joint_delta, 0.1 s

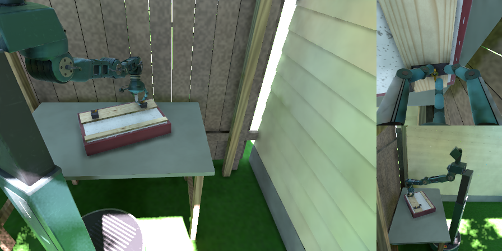R joints -14 62 22 -8 -109 -10, 633 123 111, 25 5 -97, 88 41 25, 27, tips 0 -22 152, 18 11 152, -19 11 152. Torso joints 689. Base. Camera -319 -678 819, 73 35 -59, 46 -89 5

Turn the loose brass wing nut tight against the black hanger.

R537511480667519729499t500501499i500500500m500500500 B500500500
